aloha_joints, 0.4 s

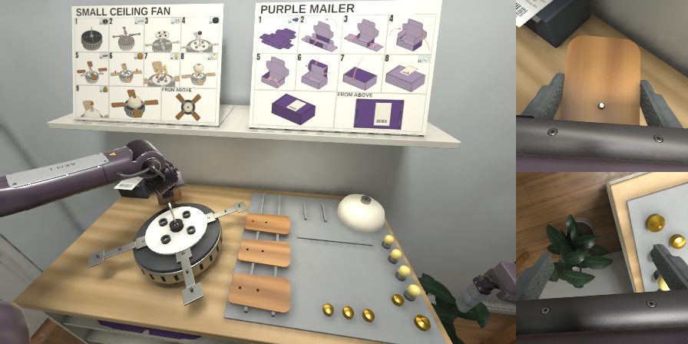R joints 145 61 -145 110 -79 21 129, 434 -358 942, 0 0 -100, 0 100 0, 110. L joints 114 74 -120 102 -65 -40 -24, 562 513 934, 52 53 -67, 72 -70 0, 79. Torso joints 649. Base. Head 19 34. Camera 139 29 1378, 78 26 -56, 32 -95 0
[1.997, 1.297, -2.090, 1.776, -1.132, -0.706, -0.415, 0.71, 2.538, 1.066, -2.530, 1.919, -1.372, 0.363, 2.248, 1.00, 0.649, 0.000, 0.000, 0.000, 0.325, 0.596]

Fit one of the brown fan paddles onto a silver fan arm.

[1.996, 1.297, -2.089, 1.775, -1.132, -0.705, -0.415, 0.88, 2.537, 1.065, -2.530, 1.919, -1.372, 0.363, 2.248, 1.00, 0.649, 0.000, 0.000, 0.000, 0.325, 0.597]
